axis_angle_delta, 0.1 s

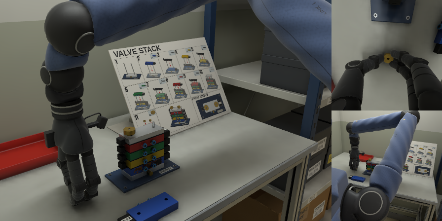R 670 26 22, 0 0 -100, -99 17 0, 13, tips 0 -18 176, 15 19 178, -15 17 178. Base. Camera 152 331 427, 61 -71 -36, -76 -65 0

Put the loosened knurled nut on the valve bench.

position: 0.0 0.0 -0.1; rotation: 0.19 0.70 0.69 0.2; gripper: 0.0; thumb: 0.0 0.2 -0.1; index: 0.0 -0.2 -0.1; middle: 0.0 -0.2 -0.1
base: 0.0 0.0 0.0
